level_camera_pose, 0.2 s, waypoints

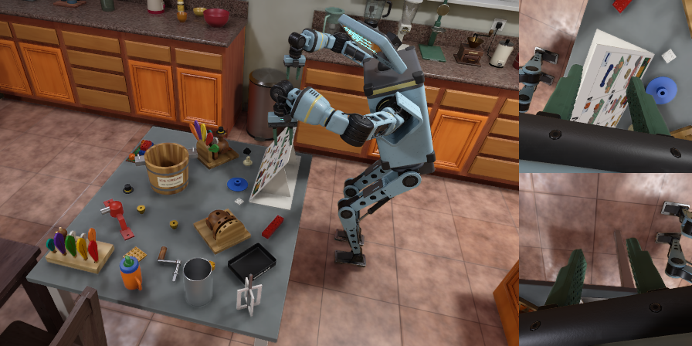R 245 919 1999, 0 100 1, 99 0 11, 44. L 151 856 1259, 12 98 -15, -99 13 5, 48. Base. Camera 1202, 4 63 78, 100 -7 0
R561730750500600501599500511044 L538714565512598485401513505048 B500500500

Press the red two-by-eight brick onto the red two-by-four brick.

B495516492
